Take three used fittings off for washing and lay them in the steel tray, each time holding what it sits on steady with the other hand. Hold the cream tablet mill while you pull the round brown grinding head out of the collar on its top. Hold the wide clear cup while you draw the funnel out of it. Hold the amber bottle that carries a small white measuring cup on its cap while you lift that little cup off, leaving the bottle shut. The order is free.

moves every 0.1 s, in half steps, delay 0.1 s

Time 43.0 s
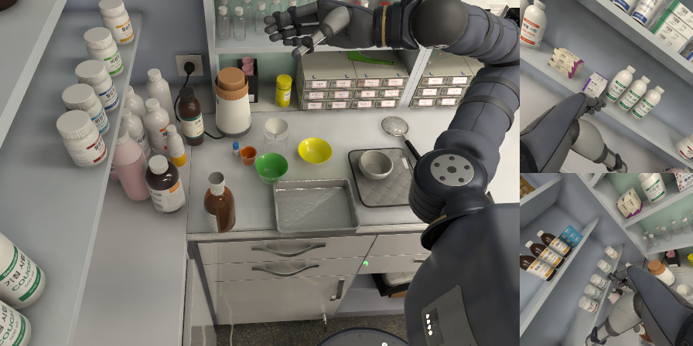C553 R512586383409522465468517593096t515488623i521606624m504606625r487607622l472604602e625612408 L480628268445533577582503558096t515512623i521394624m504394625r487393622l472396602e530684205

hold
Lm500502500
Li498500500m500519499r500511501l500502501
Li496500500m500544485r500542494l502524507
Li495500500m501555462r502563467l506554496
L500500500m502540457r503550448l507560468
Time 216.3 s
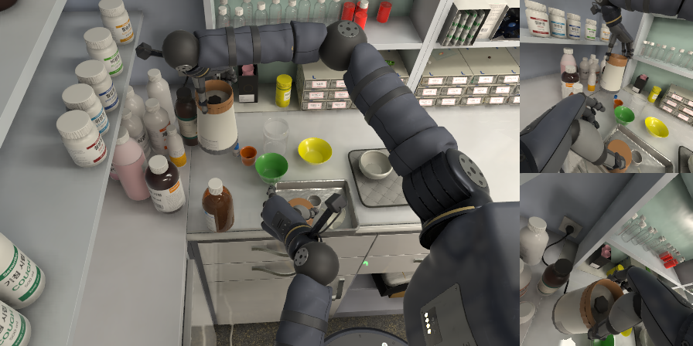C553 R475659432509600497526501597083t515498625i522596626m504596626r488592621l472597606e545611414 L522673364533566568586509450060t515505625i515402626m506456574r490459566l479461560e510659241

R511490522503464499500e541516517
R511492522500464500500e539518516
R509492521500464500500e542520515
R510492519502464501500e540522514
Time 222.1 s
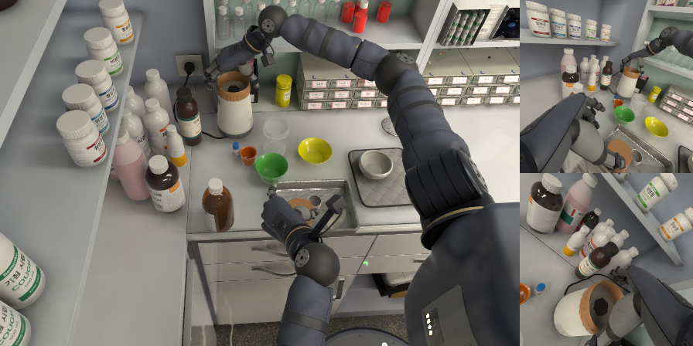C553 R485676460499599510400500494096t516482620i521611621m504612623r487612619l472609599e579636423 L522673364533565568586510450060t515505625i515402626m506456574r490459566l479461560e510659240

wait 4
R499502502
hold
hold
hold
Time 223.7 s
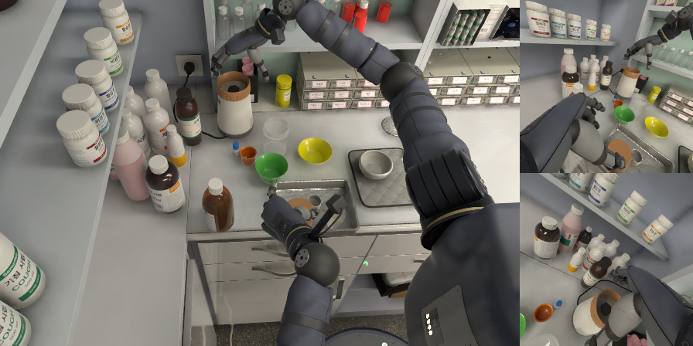C553 R493658446496599488401497512096t515483620i521611621m504612622r487612619l472609599e585643422 L522673364533565568586510450060t515505625i515402626m506456574r490459566l479461560e510659241

R536468445471520503500
R534468450473520504500
R528476460478516502500
R520484472484510500500
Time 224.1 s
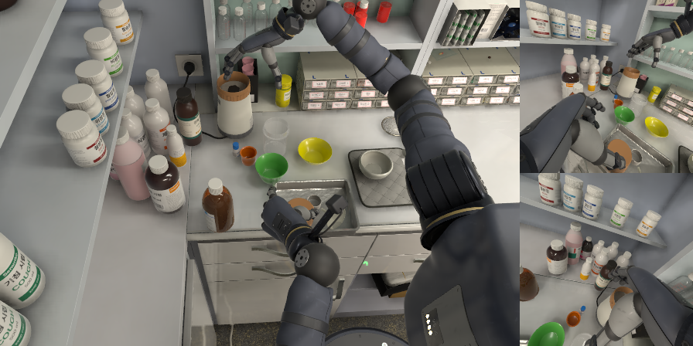C553 R500652436491596472403498526096t515483620i521611621m504612622r487612619l472609599e590648421 L522673364533565568586510450060t515505625i515402626m506456574r490459566l479461560e510659241

R508492484491504500500
hold
hold
hold
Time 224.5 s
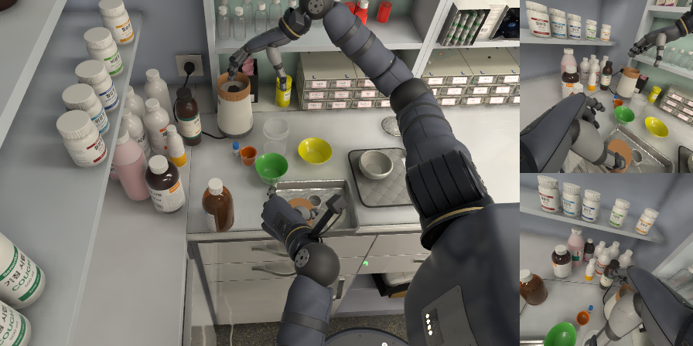C553 R502650433490594467404500529096t515483620i521611621m504612622r487612619l472609599e591650420 L522673364533566568586510450060t515505625i515402626m506456574r490459566l479461560e510659241

hold
R501498498
hold
hold
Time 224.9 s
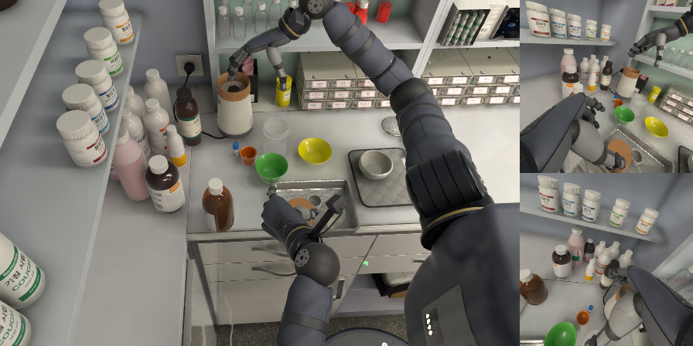C553 R502650433490594467404500528096t515483620i521611621m504612622r487612619l472609599e591650420 L522673364533566568586510450060t515505625i515402626m506456574r490459566l479461560e510659241

R500500500
hold
hold
hold
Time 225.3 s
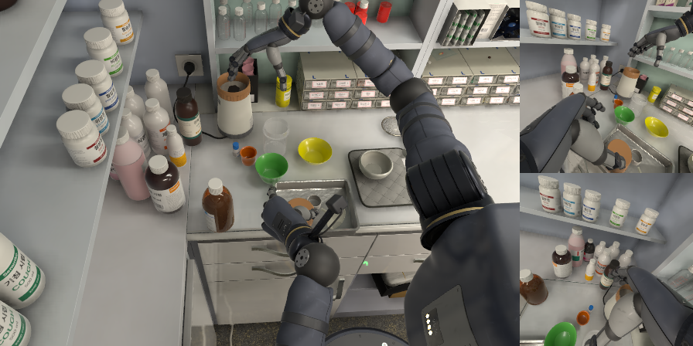C553 R502650433490594467404500528096t515483620i521611621m504612622r487612619l472609599e591650420 L522673364533565568586510450060t515505625i515402626m506456574r490459566l479461560e510659241

done
